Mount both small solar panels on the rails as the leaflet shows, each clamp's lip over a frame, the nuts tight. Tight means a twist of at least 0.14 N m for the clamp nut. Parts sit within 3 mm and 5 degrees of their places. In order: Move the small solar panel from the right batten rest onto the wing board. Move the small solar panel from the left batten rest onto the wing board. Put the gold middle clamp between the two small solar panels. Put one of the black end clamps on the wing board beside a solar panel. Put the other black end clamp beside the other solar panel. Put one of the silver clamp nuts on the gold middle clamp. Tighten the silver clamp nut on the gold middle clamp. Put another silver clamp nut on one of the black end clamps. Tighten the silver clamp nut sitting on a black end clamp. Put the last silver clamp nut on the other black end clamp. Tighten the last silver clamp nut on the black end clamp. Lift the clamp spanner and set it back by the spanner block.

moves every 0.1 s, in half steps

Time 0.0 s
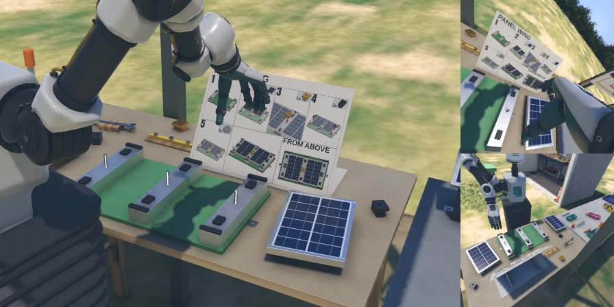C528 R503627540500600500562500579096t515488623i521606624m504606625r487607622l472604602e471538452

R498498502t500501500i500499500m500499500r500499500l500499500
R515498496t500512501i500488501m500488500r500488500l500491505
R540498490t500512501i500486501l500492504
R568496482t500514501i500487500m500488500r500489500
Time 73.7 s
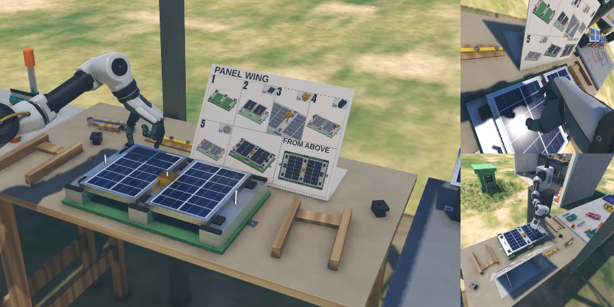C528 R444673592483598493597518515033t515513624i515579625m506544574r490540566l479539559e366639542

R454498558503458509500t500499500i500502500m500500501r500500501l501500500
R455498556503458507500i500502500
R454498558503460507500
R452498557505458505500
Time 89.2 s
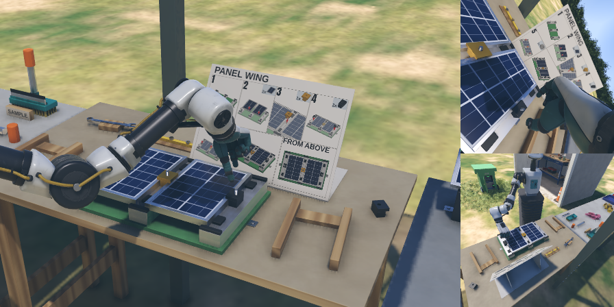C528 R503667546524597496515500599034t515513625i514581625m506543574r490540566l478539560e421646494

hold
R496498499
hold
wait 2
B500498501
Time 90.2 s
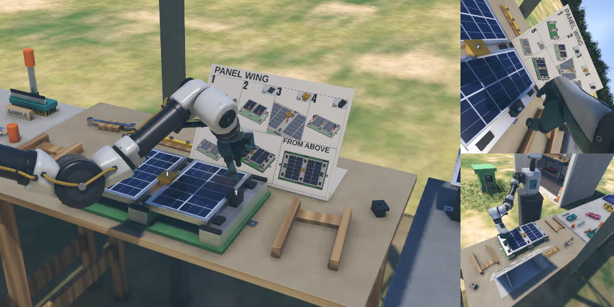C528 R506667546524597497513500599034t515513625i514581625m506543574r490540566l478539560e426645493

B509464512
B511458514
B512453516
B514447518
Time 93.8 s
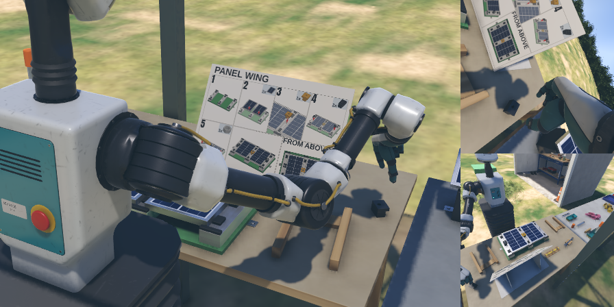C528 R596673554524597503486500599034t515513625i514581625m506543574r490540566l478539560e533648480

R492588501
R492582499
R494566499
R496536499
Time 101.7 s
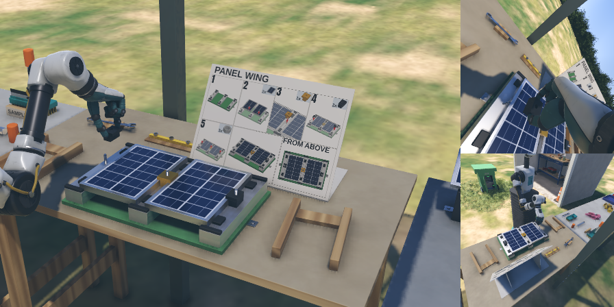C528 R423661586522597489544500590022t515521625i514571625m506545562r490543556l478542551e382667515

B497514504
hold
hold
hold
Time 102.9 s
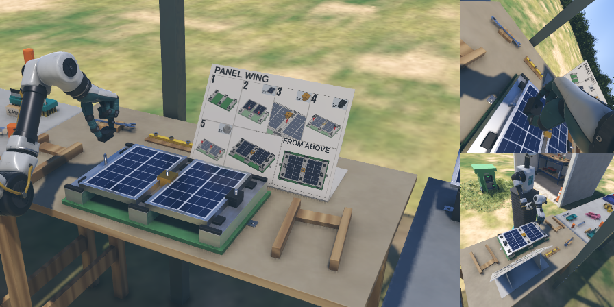C528 R419664587522597490544500590022t515521625i514571625m506545562r490543556l478542551e377667515

R482562513498498498500
R487554508
R493532503
hold
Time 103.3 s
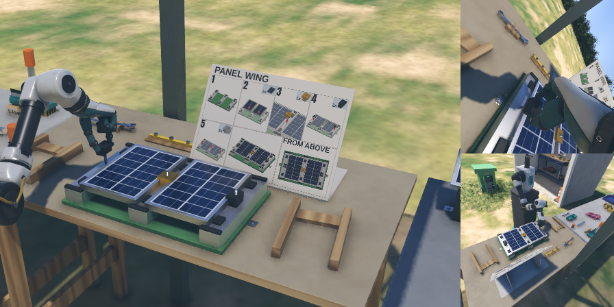C528 R417673589523597489543500590022t515521625i514571625m506545562r490543556l478542551e372672512

R498496500t500515497
hold
hold
R498496500
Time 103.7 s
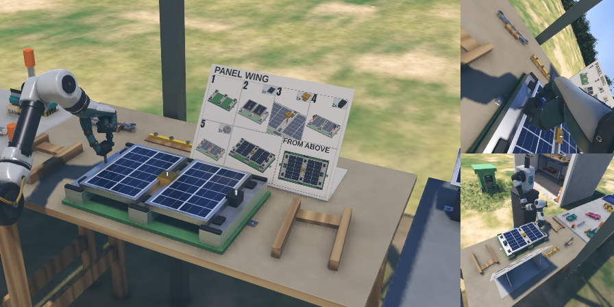C528 R417674589523597489543500590022t515521625i514571625m506545562r490543556l478542551e372672512

R498498500498500500500
R500502502
R498504500
R498508500
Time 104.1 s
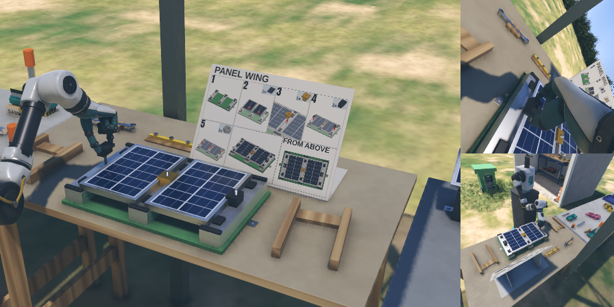C528 R418675589523597488543501590022t515521625i514571625m506545562r490543556l478542551e372671512

R496508497
R498508498
R498508498
R498510498
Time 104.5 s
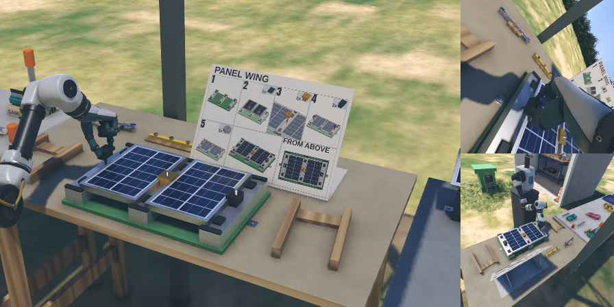C528 R418677589523597488543501590022t515521625i514571625m506545562r490543556l478542551e372672511

R496510499
R496508499
R498508500
R498508498
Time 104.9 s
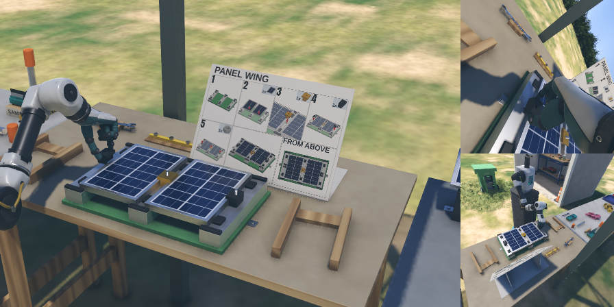C528 R418680589523597488543501590022t514521625i514571625m506545562r490543556l478542551e371673510

R498508498
R496508497
R496508499
R498508500
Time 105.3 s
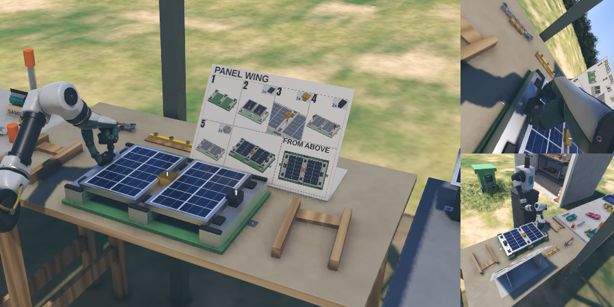C528 R418682589523597488543501590022t514521625i514571625m506545562r490543556l478542551e371674509

R498508500
R498508498
R498508498
R498506498
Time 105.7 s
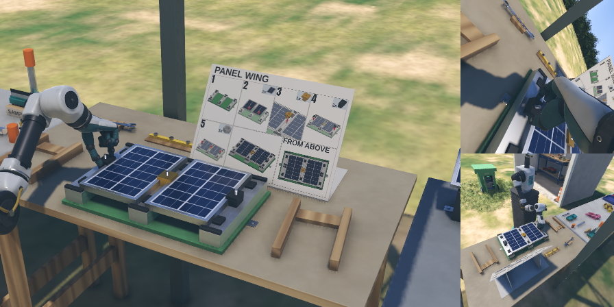C528 R418685589523597488543501590022t514521625i514571625m506545562r490543556l478542551e371675508

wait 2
Rt501508499i501493499
Rt500499500i500499500
Rt500498500i500502500
Rt500496500i500504500
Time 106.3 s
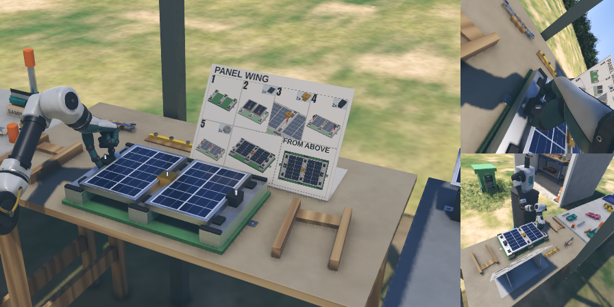C528 R418685589523597488543501590025t514519625i514573625m506545562r490543556l478542551e371675508

Rt500495500i500506500m500499503r500499502l500499501
Rt501496500m500499506r500496504l501497503
Rt501499500i501502500r500499505l500499504
Rm500500506r500499503l501499503
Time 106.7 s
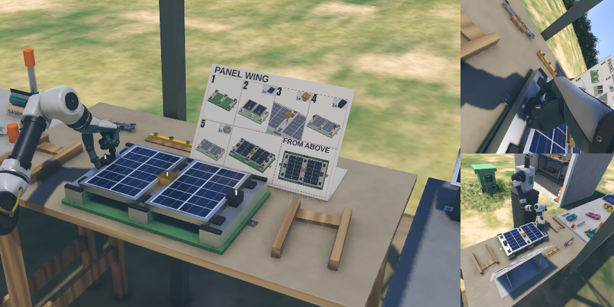C528 R418685589523597488543501590030t515515625i515578625m506544568r490541560l478540554e371675508

R496484499m500500506r500501505l501499505
R496460497m500500505
R498440498l500500504
R498434498r500500502
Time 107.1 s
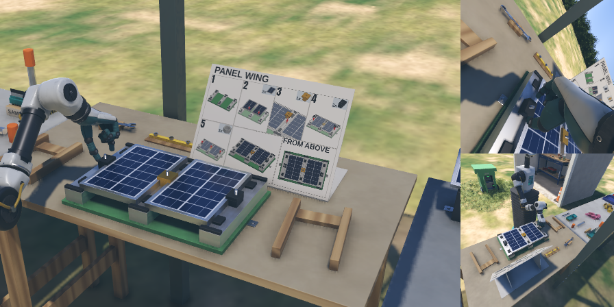C528 R418678589523597488543501590030t515516625i515577625m506544573r490541564l479539559e372673510

R498448500m500500501
R498470500r500499501
Rr500499501
hold
R496496497
hold
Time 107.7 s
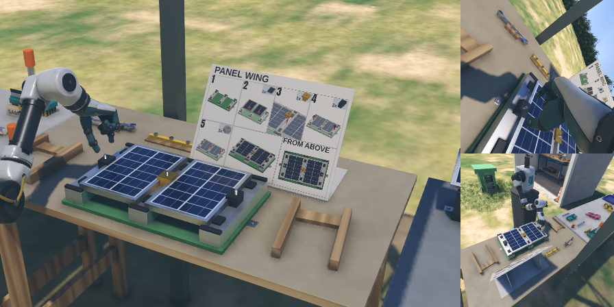C528 R418673589523597488543501590030t515516625i515577625m506544574r490540566l478539560e372671513

Rt500497500i500504501
Rt500489501i499513501
Rt500479500i500519500
Rt500477498i500522497
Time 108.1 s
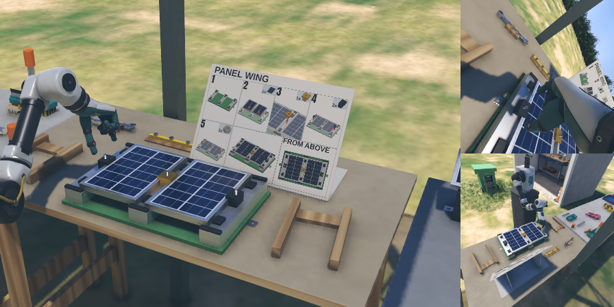C528 R417673589523597488543501590053t515500625i515594626m506544574r490540566l478539560e372671513

Rt501483497i501516497
Rt500491498
hold
Rt500499500
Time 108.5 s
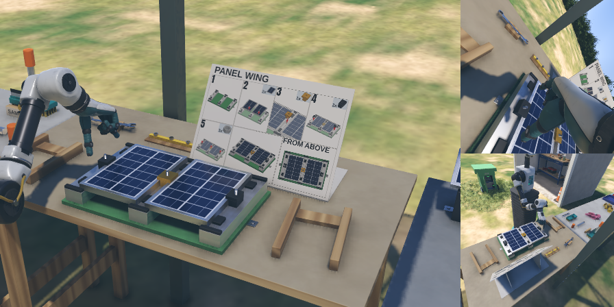C528 R417673589523597488543501590072t515488623i515606623m506544574r490540566l478539560e372671513

hold
R502496500t500505502i499494502
R517498511500492500500t500512502i500488502
R535498522502482502500t500511501
R554500533502472502500t500511499i500488497
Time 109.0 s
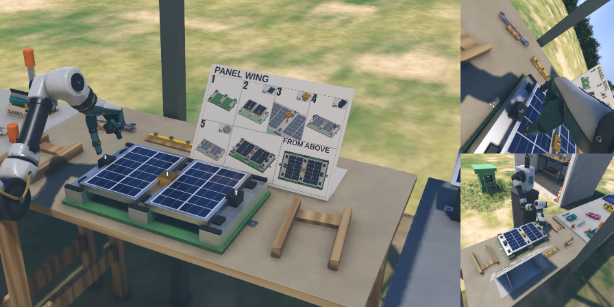C528 R422673592523597490536501593055t515499625i515594626m506544574r490540566l478539560e376669513

R566500541502466502500t500509494i500490491
R572500544501464504500t500511488i501487483
R572500546503462505500t501511484i501489486
R568500543504464503500t501511487i501490491
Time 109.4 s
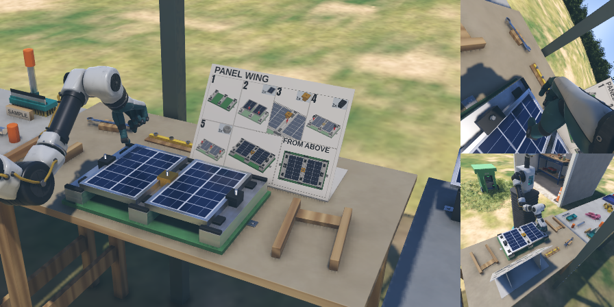C528 R435674600522597495515502599034t516512613i516578610m506544574r490540566l478539560e389661515

R563500538504468503500t501513493i501490498
R550498530504474503500i501494499
R535496522504480503500t500504499i500495500
R517496511i500497500
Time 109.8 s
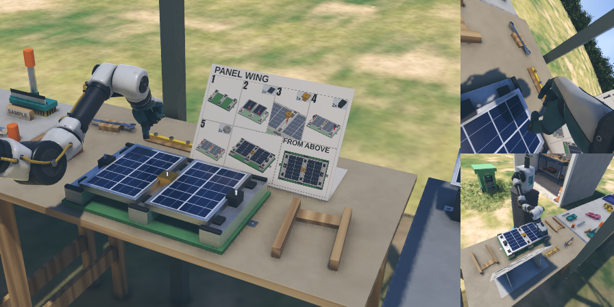C528 R445675607520598500497500600018t517524606i517569608m506544574r490540566l478539560e396650520

R506494503t500499500
R498496498500500498500t500502500
Rt501500500
R496496499t500502499i500497499m500500499r500500499l500500499
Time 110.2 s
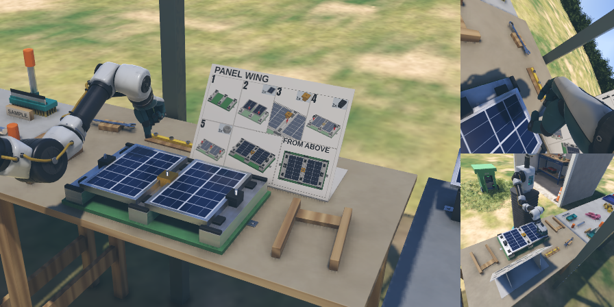C528 R446675608521598501495500600016t517525606i517567608m506544574r490540566l478539560e396649521

Rt500502500i500499500m499500500r499500500l501500500
Rt500502500i500498499 B502499500
Ri500501500m500500501r500500501 B509496500
B518492500
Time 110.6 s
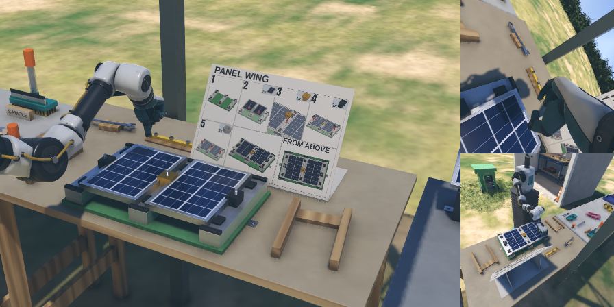C528 R447674609521598501495499600013t517526606i517566607m506544574r490540566l479539560e397649522

B527487499
B535483499
B541481499
B544480499
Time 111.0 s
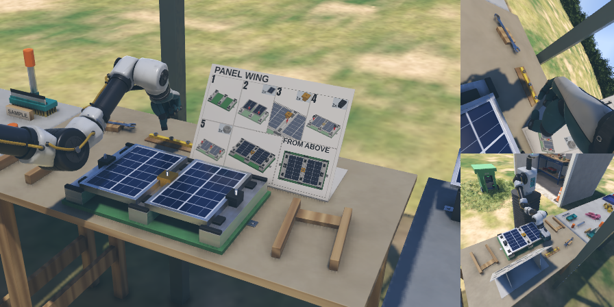C528 R458675622521598501496500600014t517527606i517567607m506544575r490540566l479539560e406649533

B544479499
B541480499
B537483499
B531486499
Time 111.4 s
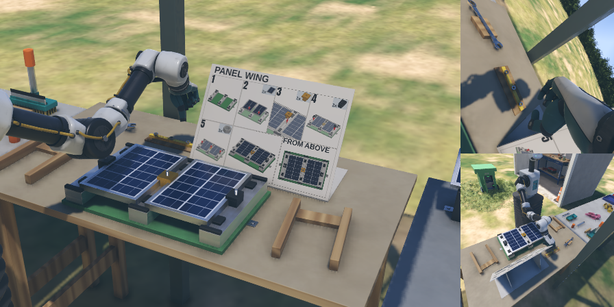C528 R468675635521598501496500600014t517527606i517567607m506544575r490540566l479539560e417650548

B522490500
R495494495 B512494500
R495494493
hold
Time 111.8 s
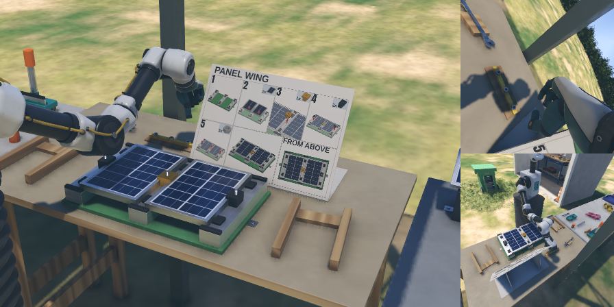C528 R472675640521598501496500600014t517527606i517567607m506544575r490540566l479539560e421650553

hold
hold
hold
hold
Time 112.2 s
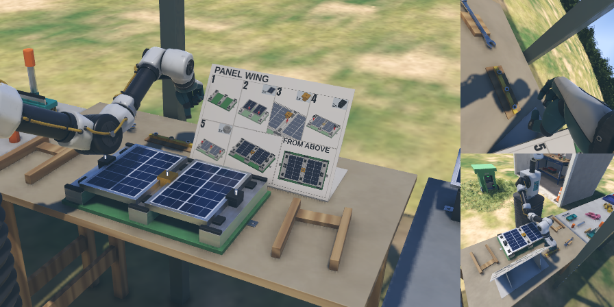C528 R472675640521598501496500600014t517527606i517567607m506544575r490540566l479539560e421649553

hold
hold
hold
hold
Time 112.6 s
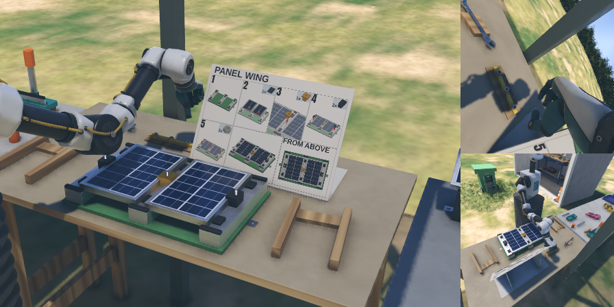C528 R472675640521598501496500600014t517527606i517567607m506544575r490540566l479539560e421649553

hold
R494526499500504500500
R492558499500506500500
R490582498
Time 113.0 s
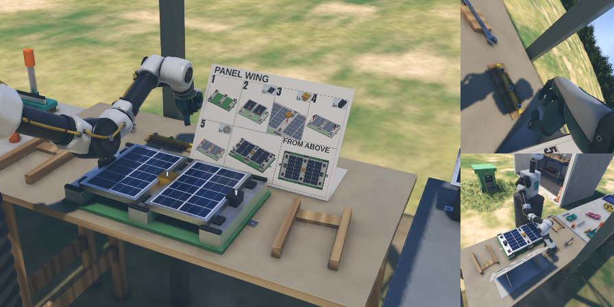C528 R471683640520598500498500600014t517527606i517567607m506544575r490540566l479539560e420652553

R496576499500504498500
R496570497
R496560497
R496534497
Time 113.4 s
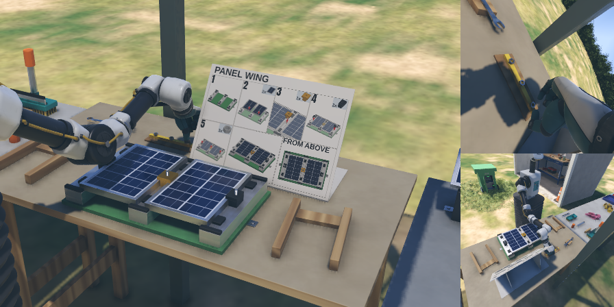C528 R471696640521598500500500600014t517527606i517567607m506544575r490540566l479539560e417655551

hold
hold
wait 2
R498498500
R498500502502500502500
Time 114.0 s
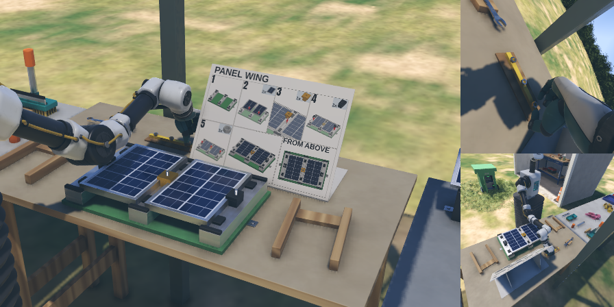C528 R471697640521598500500500600014t517527606i517567607m506544575r490540566l479539560e417655551

R498502502
R498504500
R498506498
R496506497t500505500i500495500
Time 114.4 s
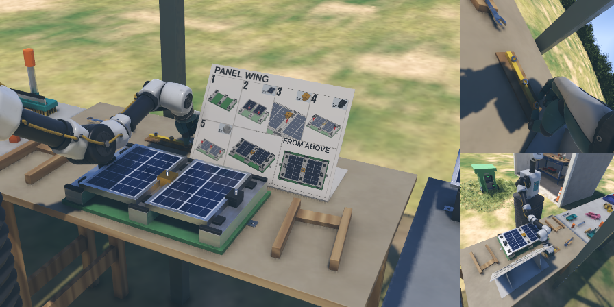C528 R471699641520598501500499600013t517527606i517566607m506544575r490540566l479539560e417655552

hold
hold
Ri501495500
R498496498t500502500
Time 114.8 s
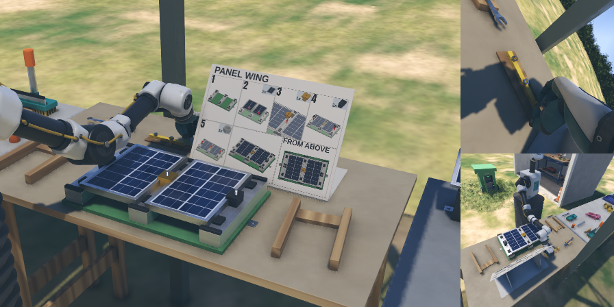C528 R471700641520598501500500600006t517531606i518561608m506544575r490540566l479539560e417655552

Ri500495500
Rt501503500i500501500
Rt501501500i500499500
Rt501501499i501497499m500500499r500500499
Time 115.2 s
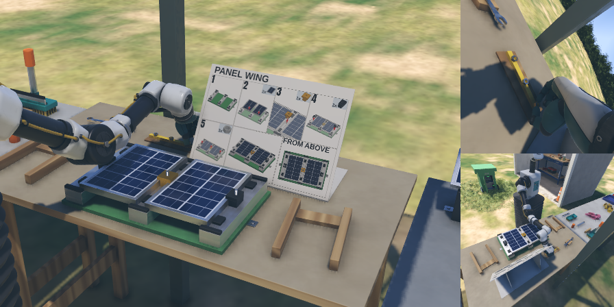C528 R471700641520598501500500600003t518533606i518559608m506544575r490540566l479539560e417655552

Rt500502498i501494497m500500497r500500497l500500498
R498484498t500505498i501494497l500500497
R498462498498498498500m500500497r500500497
R498440498t500506498i501494498m500500497r500500497l501500497
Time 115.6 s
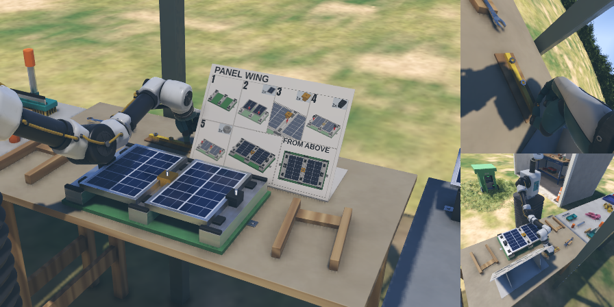C528 R471696641521598500499500600002t518534606i519558608m506544571r490540563l479539557e417655552

R496426497i501494497m500500497r500500497
R495414495500498500500t500506497i501493497m500500497r500500497l501501498
R491400491500494500500m500500497r500500497l500500498
R485404479500486502500
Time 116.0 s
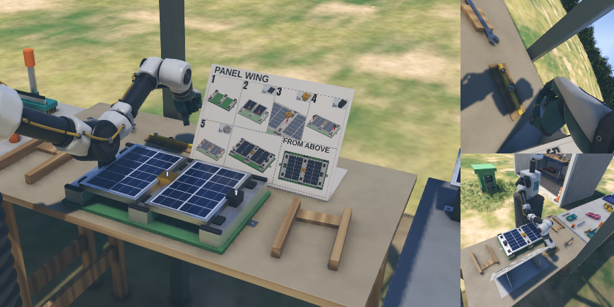C528 R470679640521598501496500600002t517534606i518557608m506544567r490540559l479540554e419653552

R475426466499476506500m500500497r500501497l500500498
R469456455497466508500
R465476452497462508500m500500497
R465488452497462508500m500501498r499501499l500501499
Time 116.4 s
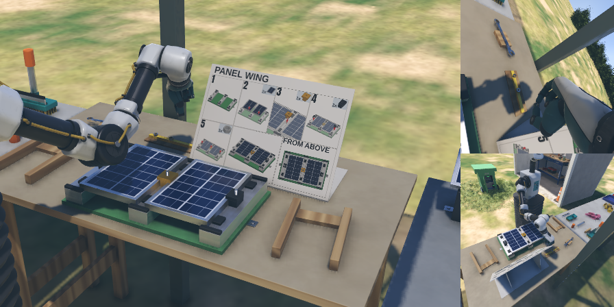C528 R464671632517598504475501597002t517534606i518557608m506544564r490541557l479540552e425653546

R463492450499462508500
R465494452499464508500
R465494452497464508500r500502499l500501499
R470494461497470508500
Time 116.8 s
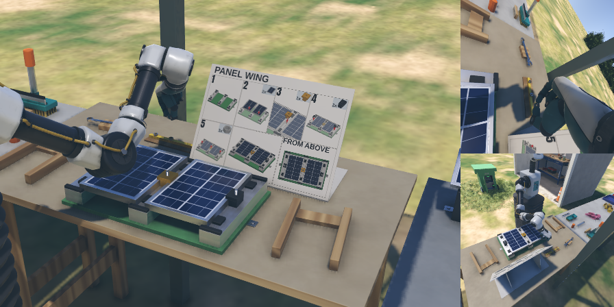C528 R458670623512599506452501588002t517534606i518557608m506545563r490542556l478541551e431654537

R476494470499476506500
R485498481499484506500
R492496489
hold
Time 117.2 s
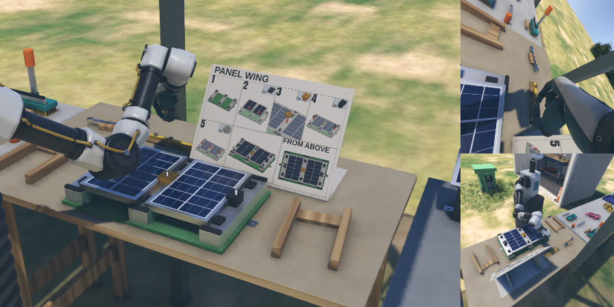C528 R455670619508599506444500583002t517534606i518557608m506545563r490543556l478542551e434653534

hold
hold
B497502495
B490506482
B479513463
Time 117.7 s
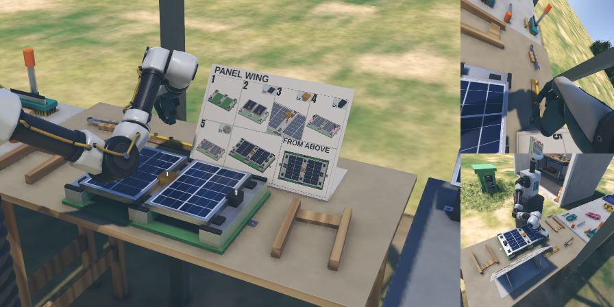C528 R457671616508600505446500584002t517534606i518557608m506545563r490543556l478542551e433653530

B470518448
B464522438
B464523437
B469520444
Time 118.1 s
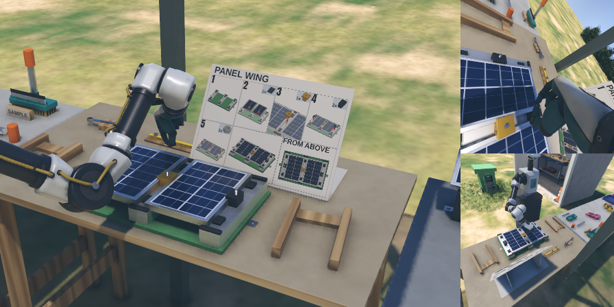C528 R461669577510599505462499593002t517534606i518557608m506545563r490543556l478542551e425654501

B477514459
B488507478
hold
hold
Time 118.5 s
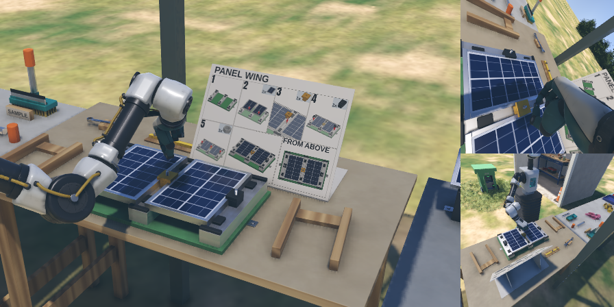C528 R462670566509599504467499595002t517534606i518557608m506545563r490543556l478542551e419653489

hold
hold
hold
R494494497
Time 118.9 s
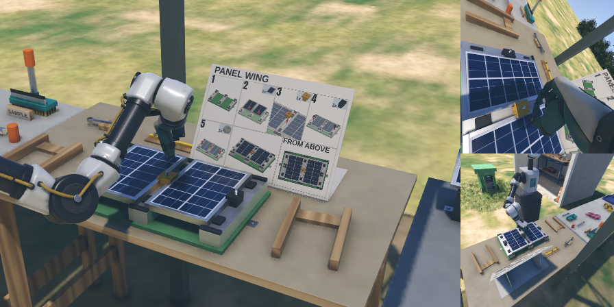C528 R462670567510599504467500595002t517534606i518557608m506545563r490543556l478542551e420653489

hold
hold
hold
hold
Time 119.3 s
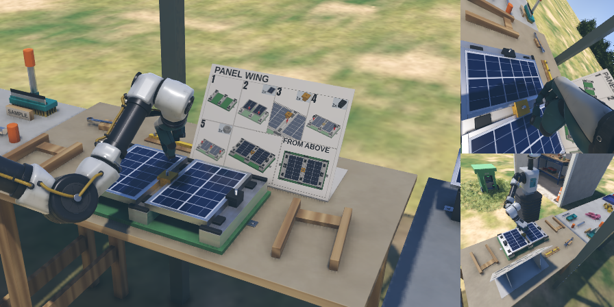C528 R463670567509599504467500595002t517534606i518557608m506545563r490543556l478542551e419653489

R495520503497500506500
R495544505494500511500
R495554507
R497544504
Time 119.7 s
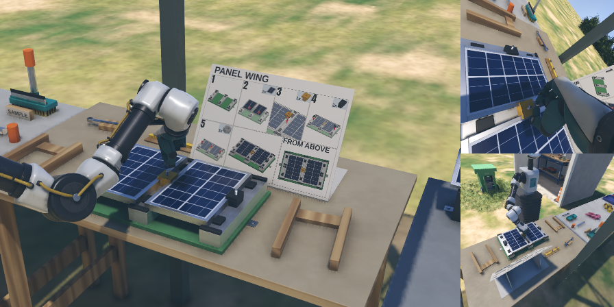C528 R462677568504600501467500594002t517534606i518557608m506545563r490543556l478542551e418654492

R498528500500502500500
hold
hold
R496496497
hold
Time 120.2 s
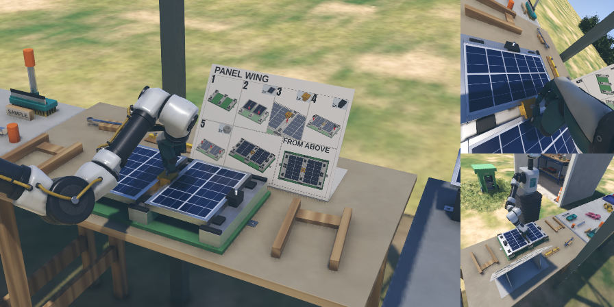C528 R462681568504600501468500595002t517534606i518557608m506545563r490543556l478542551e417656492

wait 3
R496496497500498500500
R494500497
R496504499
R496506499
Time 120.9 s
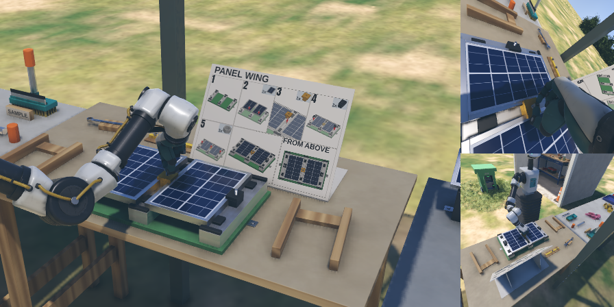C528 R462682568504600501467500594002t517534606i518557608m506545563r490543556l478542551e417656491

R496508499
R496508497
R498508500
R498504500i502492495
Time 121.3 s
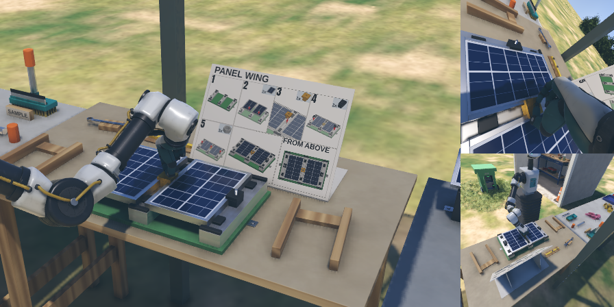C528 R462684568504600501467500594002t517534606i518558608m506545563r490543556l478542551e417657491

hold
R498496500
hold
hold
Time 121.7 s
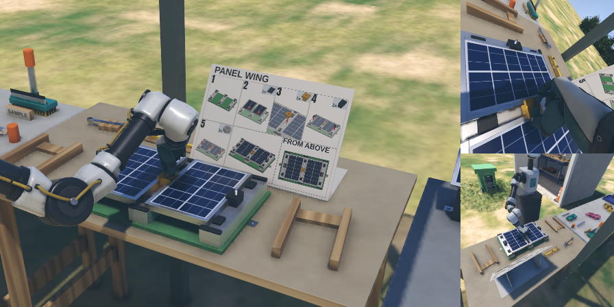C528 R462684568504600501467500595002t517534606i519557608m506545563r490543556l478542551e417657491

hold
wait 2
R496496497500500502500t499504499i500494497
R496496497499500504500t499503499i500495497r500500501l500500501
R498496500499500506500m500500502
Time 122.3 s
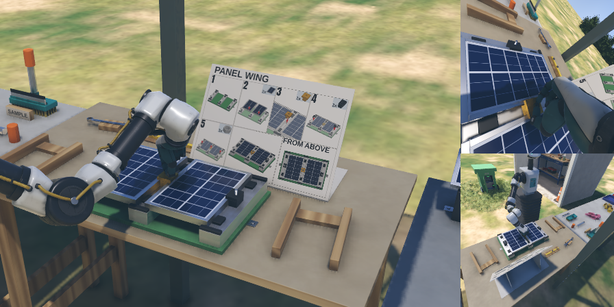C528 R462684568502600501467500595002t517534606i518558608m506545563r490543556l478542551e417656492

R498498500499508506500r500499502l501499502
R498498498499544504500
R499498496498582502500t500504499i501494497
R499498496498606500500t500505498i501493496r500500499
